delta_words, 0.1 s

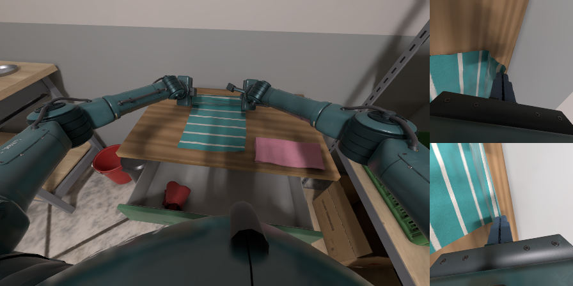R 124 384 635, -9 55 83, 6 -83 56, 2. L -102 387 662, 19 57 80, 8 -82 57, 2. Base. Camera 1294, 0 73 68, 100 0 0

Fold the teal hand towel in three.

R left 2 down 28 near 23 tipnear 6 tipleft 1 close 1 L left 5 down 26 near 23 tipnear 6 tipleft 1 close 2 B500500500
